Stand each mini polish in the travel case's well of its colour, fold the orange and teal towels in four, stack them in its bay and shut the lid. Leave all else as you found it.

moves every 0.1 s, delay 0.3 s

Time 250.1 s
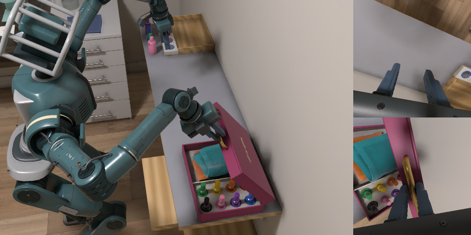C545 R534720449561579510578438513016e450696391 L490720576514599502469502595044e424682619

R485517498500500499500
R485517497501500498500
R486517497
R486518498500500499500
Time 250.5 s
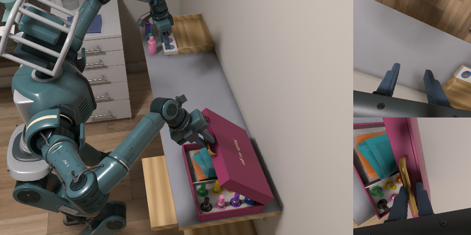C545 R527726448562578510577437513016e445701386 L490720576514599502469502595044e424682619

R487519498500500498500
R488520498
R489520498500500498500
R490520498
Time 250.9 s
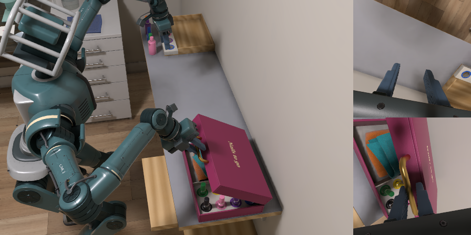C545 R520734447564576511575435512016e441707382 L490720576514599502469502595044e424682619

R490521498501500498500
R491521498
R493518499500499499500
R495515499500500499500
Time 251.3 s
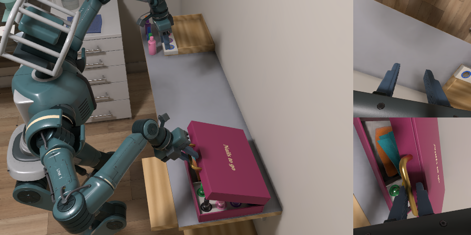C545 R515743446566574511573433512016e436712379 L490720576514599502469502595044e424682619

R496512500500500499500
R498508500
R499503500
hold
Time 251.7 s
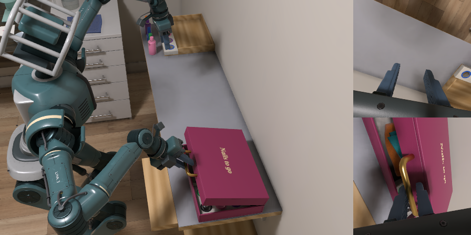C545 R511751446568572511571431512016e432716377 L490720576514599502469502595044e424682619

hold
R499502500
R499503499
R498505499
R498508500500500499500
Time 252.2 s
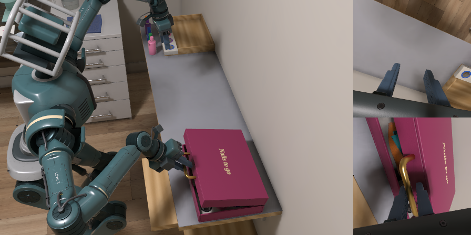C545 R511753446568572512571431512016e432717377 L490720576514599502469502595044e424682619

R497510500
R497511500501500499500
R498512499
R498512499500500499500
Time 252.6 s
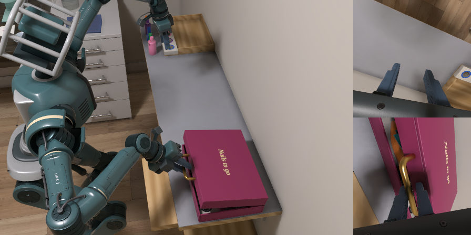C545 R510756445569572511571430512016e431718376 L490720576514599502469502595044e424682619

R498513500500500499500
R498512500500500499500
R498511500500500499500
R499510499500500499500
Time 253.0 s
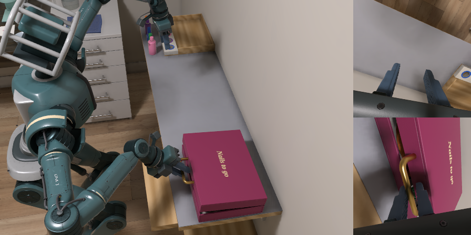C545 R509761445570571512570429512016e429720376 L490720576514599502469502595044e424682619

R499508499
R499508499500500501497
hold
hold
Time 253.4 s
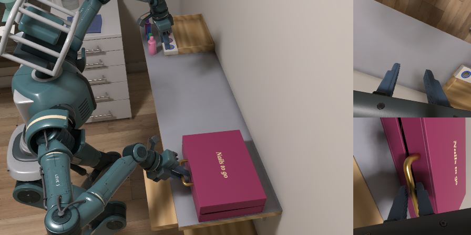C545 R508765445571569512568428512017e429721376 L490720576514599502469502595044e424682619

hold
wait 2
R498503500
R498500500
R494496500
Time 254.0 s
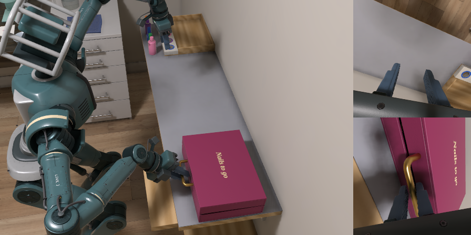C545 R508765445572568512567427512016e428721376 L490720577514599502469502595044e424682619

R490490499
R486485498500500503500
R486483498499500505500
R493481498498501508500
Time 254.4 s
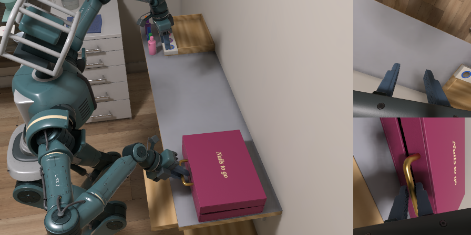C545 R508764445571569512568428512015e428721376 L491720576514599502469502595044e424682619

R501480500498501512500
R505480501498500514500e521477509
R506482501498500514495e521475510
R510488502497500515500e525478512
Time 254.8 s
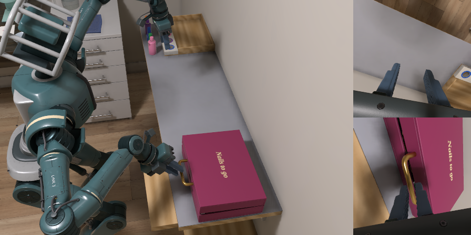C545 R503756444564576510575435513014e427720375 L490720576514599502469502595044e424682619

R513497503497500516495e528480516
R516500503497500516500
R516499503498500515495
R515501503498500515500
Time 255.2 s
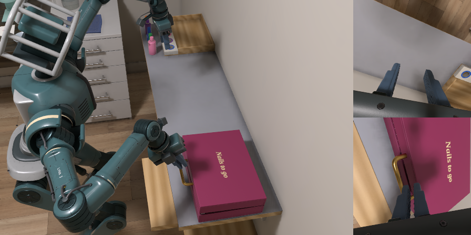C545 R507750445545589508588454515004e437711380 L490719576514599502469502595044e424682619

R514503502497500514500
R512507502497500513500
R510510502498500511500
R507509501499500508500
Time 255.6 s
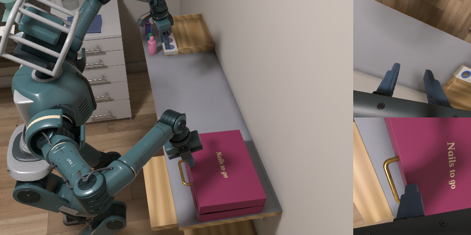C545 R514750446523597504596476516000e449703388 L490720576514599502469502595044e424682619

R504507500499500505500
hold
hold
R500500500500500500500
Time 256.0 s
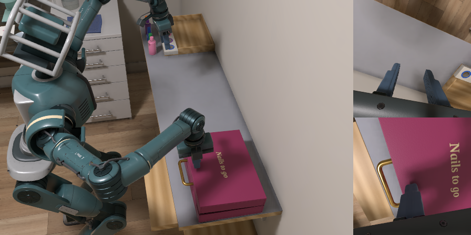C545 R518754447508600501598492516000e457701395 L490720576514599502469502595044e424682619

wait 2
R500501500
R500503500
R500504500
R500504500
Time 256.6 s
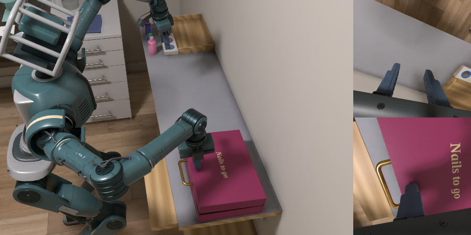C545 R518754447507600501598493516000e458701396 L490720576514599502469502595044e424682619

R500504500
R500504500
R500505500
R500506500
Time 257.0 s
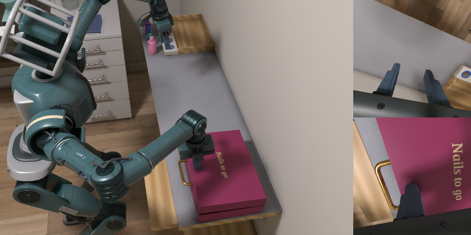C545 R518756447507600501598493516000e458702396 L490720576514599502469502595044e424682619

R501507500
R501508500
R501509500
R501510500
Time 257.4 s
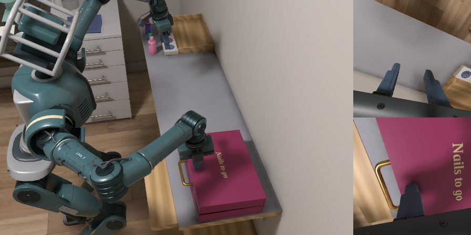C545 R518756447507600501598493516000e458702396 L490719576514599502469502595044e424682619

R501510500
R501510500
hold
R501510500
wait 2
R501511500
R501512500
R501512500
R502512500
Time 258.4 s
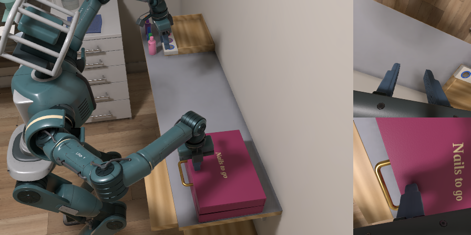C545 R518757447507600501598493516000e458702396 L490719576514599502469502595044e424682619

hold
hold
hold
R502505500
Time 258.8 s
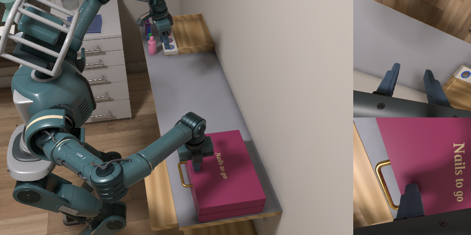C545 R517758447507600501598493516000e458703396 L490719576514599502469502595044e424682619

R502500500
R502491500e498492501
R500482500e498489502
R495474500
R491472499500500500510
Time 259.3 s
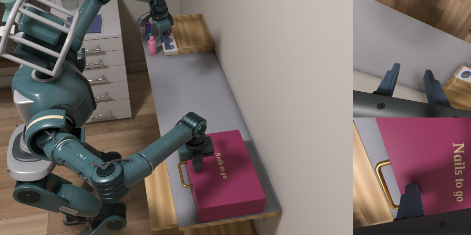C545 R518757447506600501598494516000e459703396 L490720576514599502469502595044e424682619

R484474497
R479478496500500500517
R475480495
R474482496500500500509
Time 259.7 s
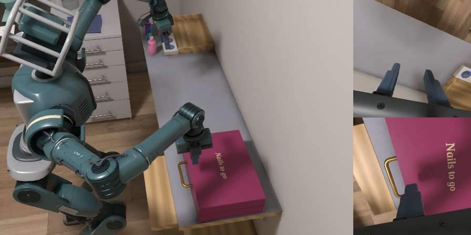C545 R515746447507600501598493516003e457699396 L490720576514599502469502595044e424682619

R474483496
R475482496500500500507
R475482495
R475483495500500501506
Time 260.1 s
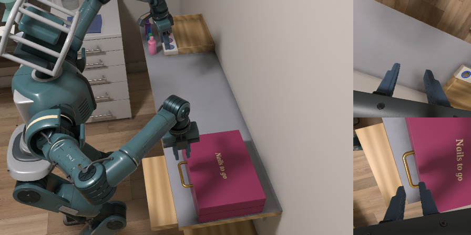C545 R504738445507600501598492516025e451698391 L490720576514599502469502595044e424682619

R477485496
R481487497
R487491498e492496497
R491494499e494497498
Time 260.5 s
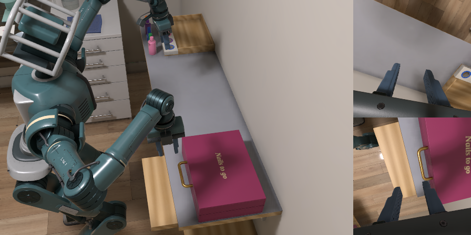C545 R495731443507600501598493516038e445698387 L490720576514599502469502595044e424682619

hold
R499500499500500500503
R500500500
R500500500
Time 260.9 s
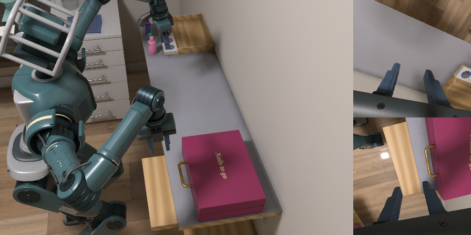C545 R488726442507600501598493516038e441697385 L490720576514599502469502595044e424682619

hold
hold
hold
hold
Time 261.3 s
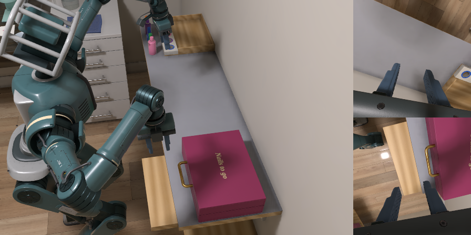C545 R488726442507600501598493516041e441698385 L490720576514599502469502595044e424682619

hold
hold
hold
hold
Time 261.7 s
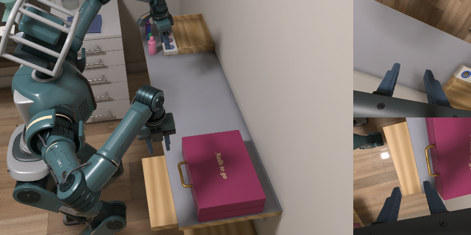C545 R488726442507600501598493516041e441698385 L490720576514599502469502595044e424682619

hold
hold
hold
hold
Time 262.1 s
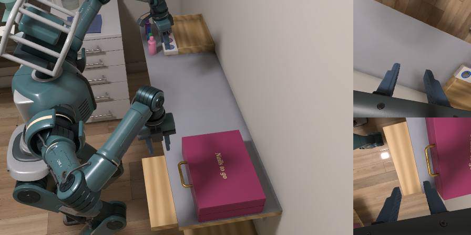C545 R488726442507600501598493516041e441698385 L490720576514599502469502595044e424682619

done
